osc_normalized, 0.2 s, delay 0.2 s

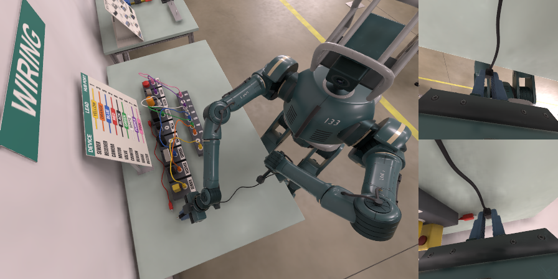R 685 -114 837, 58 -24 -77, 39 92 1, 15. L 253 40 872, -34 12 -93, -34 -94 0, 15. Base. Camera 653 77 1740, -29 -38 -88, -74 67 -5

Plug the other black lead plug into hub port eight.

[-0.020, 0.010, 0.194, 0.053, 0.092, -0.187, 1.00, 0.024, 0.012, 0.025, -0.028, -0.083, 0.040, 1.00, 0.000, 0.000, 0.000]
